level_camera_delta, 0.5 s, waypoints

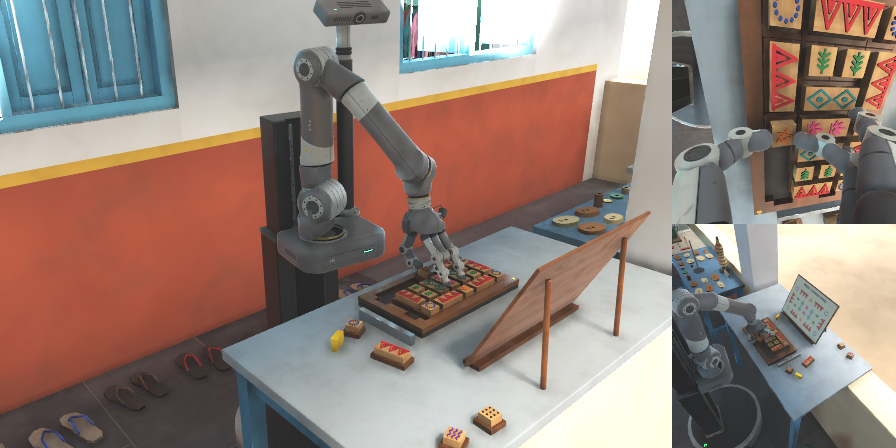R 227 721 1501, 11 98 -14, 64 -18 -75, 24, tips 0 -26 158, 30 95 177, 0 22 160, -30 96 176. Base. Camera 1652, -1 36 93, 100 2 0

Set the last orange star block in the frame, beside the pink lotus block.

R501508504493500493485t500505498i500500500m500492496r500501500 B500500500
